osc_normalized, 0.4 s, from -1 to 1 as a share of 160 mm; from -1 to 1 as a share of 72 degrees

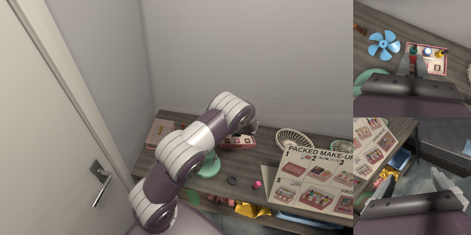R 212 -426 262, 71 -27 -65, -35 -94 0, 94. L 602 203 164, 48 42 -77, 66 -76 -1, 18. Base. Head 42 46. Camera 2 52 809, 52 46 -72, 66 -75 0

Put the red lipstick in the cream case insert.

[0.000, 0.000, 0.000, 0.000, 0.000, 0.000, -1.00, 0.002, -0.093, 0.011, 0.000, 0.000, 0.000, 0.99, 0.000, 0.000, 0.000, 0.000, 0.000]
